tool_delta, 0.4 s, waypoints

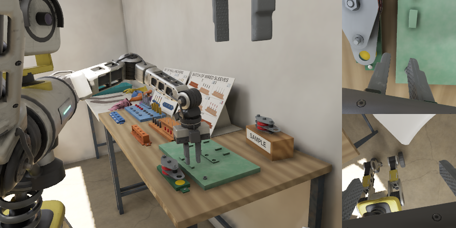R 89 -2 362, 0 100 0, 18 0 -98, 110. L 39 392 807, -1 100 1, 98 1 22, 25. Base. Camera 1308, -2 27 96, 100 9 0

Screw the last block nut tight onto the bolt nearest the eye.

R500499500 L463527515499499423500 B500500500
